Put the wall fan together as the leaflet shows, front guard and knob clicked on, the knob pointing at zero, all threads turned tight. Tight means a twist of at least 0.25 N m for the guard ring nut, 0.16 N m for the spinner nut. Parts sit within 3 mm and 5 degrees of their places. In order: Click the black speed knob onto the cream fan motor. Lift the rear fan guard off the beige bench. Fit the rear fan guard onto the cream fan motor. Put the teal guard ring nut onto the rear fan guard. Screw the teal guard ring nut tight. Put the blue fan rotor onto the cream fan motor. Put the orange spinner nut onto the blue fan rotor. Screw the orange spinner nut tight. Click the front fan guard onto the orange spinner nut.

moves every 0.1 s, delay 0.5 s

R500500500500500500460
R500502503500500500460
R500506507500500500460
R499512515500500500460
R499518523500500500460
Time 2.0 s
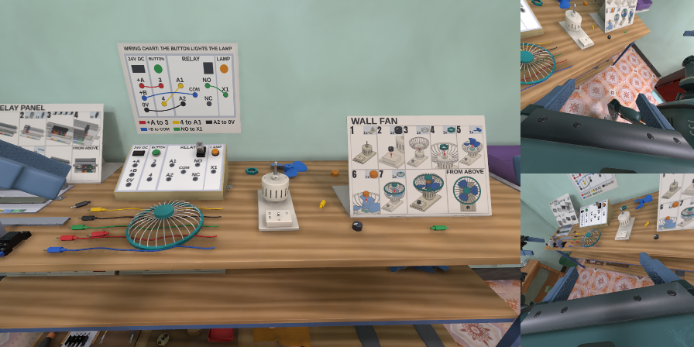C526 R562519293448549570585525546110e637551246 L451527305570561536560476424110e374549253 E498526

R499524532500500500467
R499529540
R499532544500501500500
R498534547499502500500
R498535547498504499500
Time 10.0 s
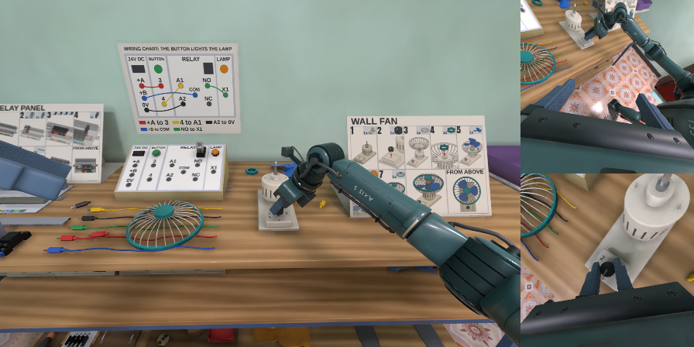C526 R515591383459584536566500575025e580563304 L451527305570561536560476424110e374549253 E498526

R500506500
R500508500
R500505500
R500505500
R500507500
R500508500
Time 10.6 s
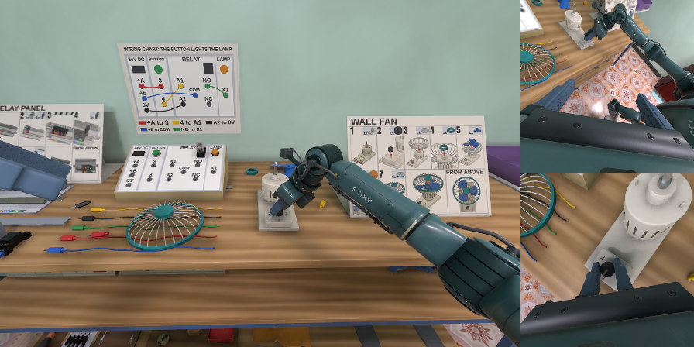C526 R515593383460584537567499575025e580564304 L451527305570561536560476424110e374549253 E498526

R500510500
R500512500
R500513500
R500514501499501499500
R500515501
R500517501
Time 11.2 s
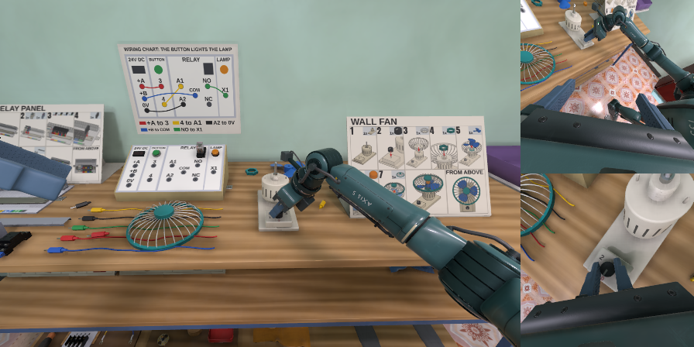C526 R515594384459583538567499575025e580564304 L451527305570561536560476424110e374549253 E498526

R500502501499500500500
hold
hold
hold
hold
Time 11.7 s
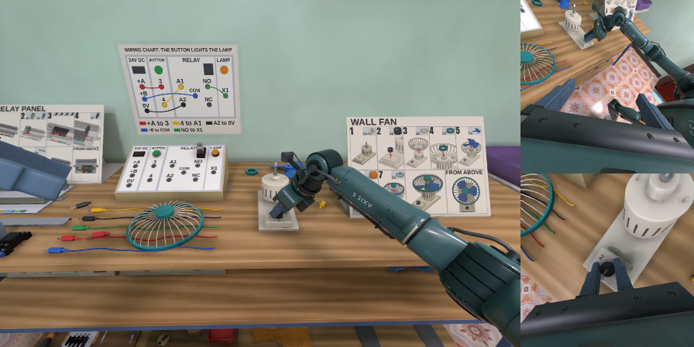C526 R515594384459583538567498574025e581565304 L451527305570561536560476424110e374549253 E498526

hold
R500500500500500499500
R500498500
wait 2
R500498500500500500521
hold
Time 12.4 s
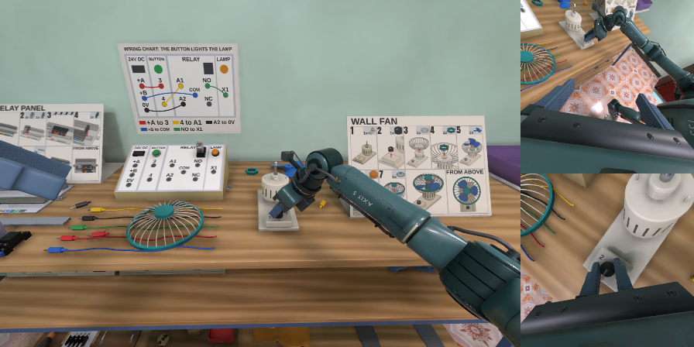C526 R515594383460584537567499574025e580564304 L451527305570561536560476424110e374549253 E498526

hold
hold
hold
hold
hold
hold
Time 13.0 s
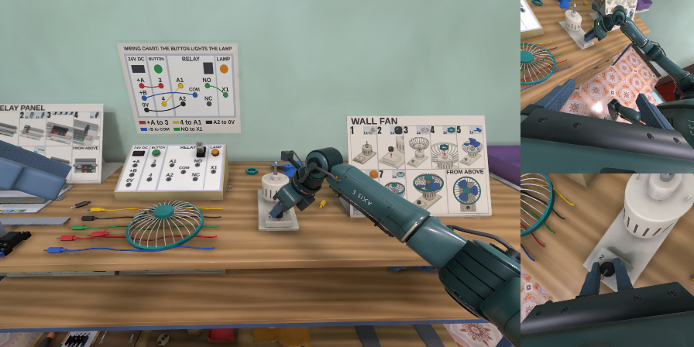C526 R515594383459584536567500575025e580564304 L451527305570561536560475424110e374549252 E498526

R500501500
hold
hold
R500498500 L500499500
R500494500e500494500 L500494500e500494500
R500487500e500487500 L500487500e500486499
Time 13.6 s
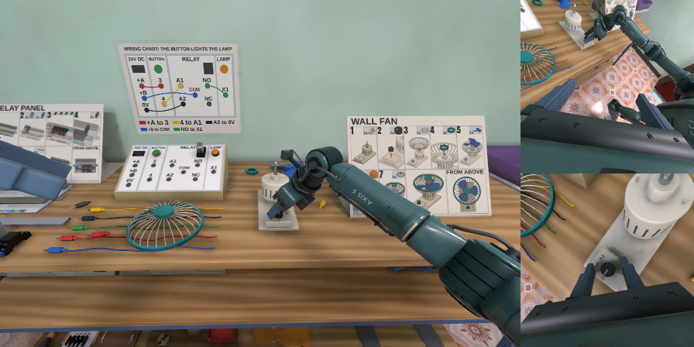C526 R515593383460584537567499574046e580564304 L451527305570561536560476424110e374549253 E498526

R500481500e500481500 L500481500e500481500
R500477500e500478500 L500476500e501479503
R500475500e500477500 L500474500e501477504
R500476500e500478500 L500476500e501478502
R500478500e500479500 L500479500e500479500
R500480500e500479500 L500480500e500480500
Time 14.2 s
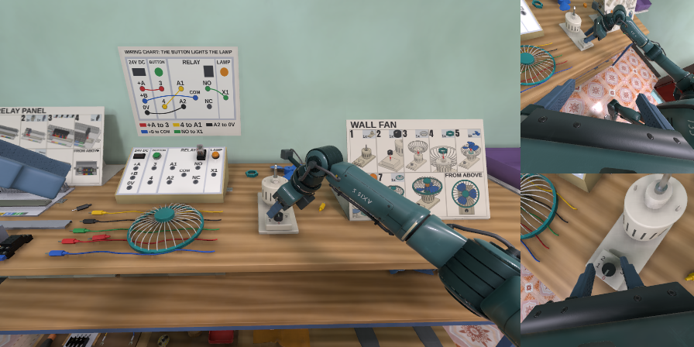C526 R515593383460584537567499574046e580563304 L451526305570561536560475424110e374549253 E498526

R500479500e500479500 L500479500e500479500
R500479500e500479500 L500479500e500479500
R500480500e500480500 L500480500e499479499
R500481500e500480500 L500481500e500480500
R500480500e500480500 L500480500e500480500
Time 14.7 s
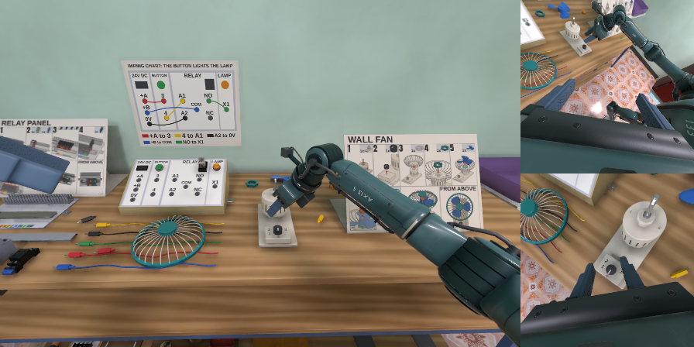C526 R515592383460584537567499574046e580564304 L451525305571561536560476424110e375550254 E498526

R500481500e500480500 L501481500e500480499
R500483500e500481499 L500482500e499480497
R500486500e500483499 L500486500e498481494
R500492500e500489499 L500492500e497489496
hold
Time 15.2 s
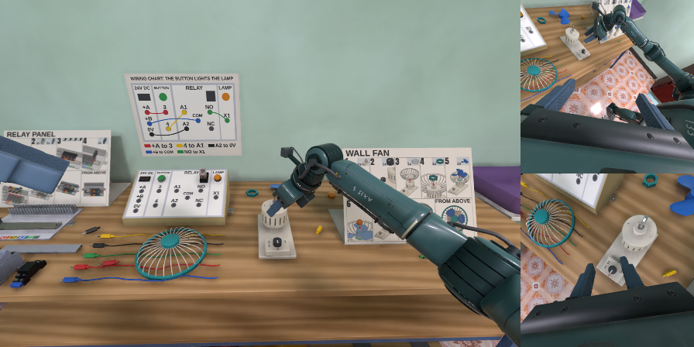C526 R515591383460584537567499574046e580563304 L451525305570561536560475424110e375549254 E498526

hold
hold
R500498500
hold
B502499497
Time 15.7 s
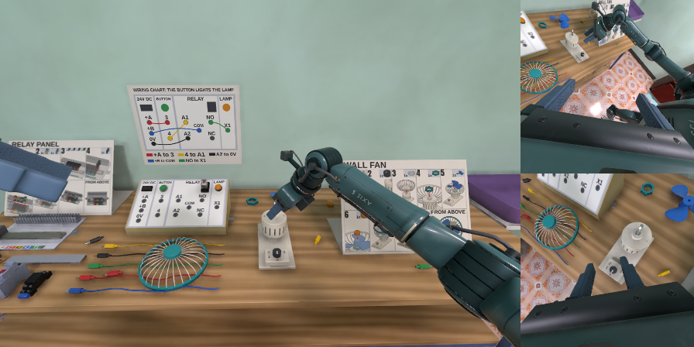C526 R515594383460584537567499575046e580564304 L451527305570561536560476424110e374549252 E498526

B507496487
B515493473
B523489458
R501501501500500500500 B530485447
R501501501 B535482438
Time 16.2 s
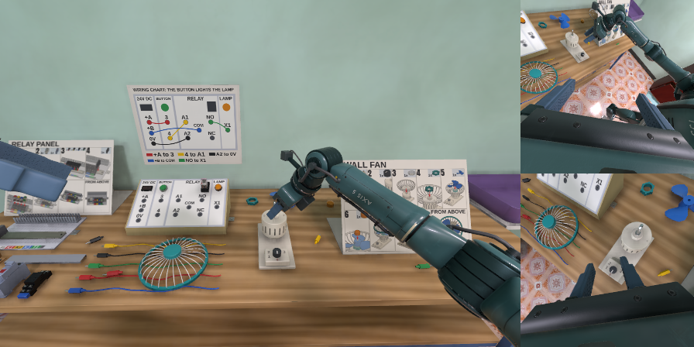C526 R515593383460584537567499574046e580564304 L451527305571561536560476424110e374549253 E498526

B539480431
B540478427
B540478427
B538479431
B535481435
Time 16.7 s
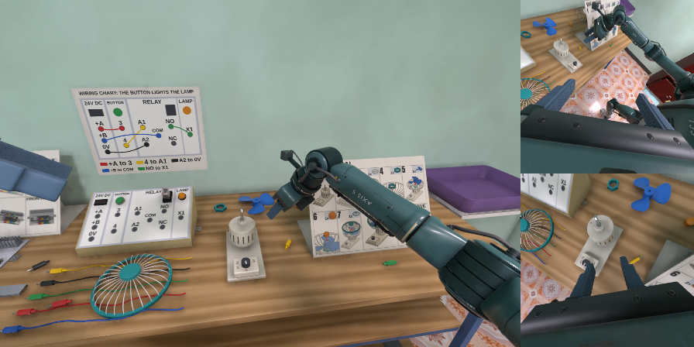C526 R515593383460584537567499574046e577564304 L451527305571561536560475424110e373549247 E498526

B531484444
B525487454
B518491467
B510495480
B505499491
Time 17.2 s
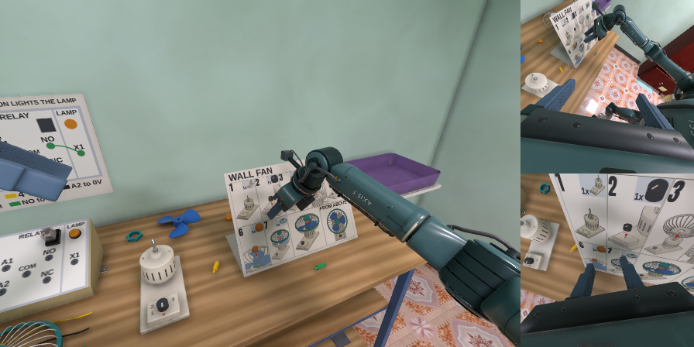C526 R515594383460584537567499574046e580564304 L451527305570561535560475424110e374549252 E498526

B507501490
B514502477
B524502462
B532502449
B538502440
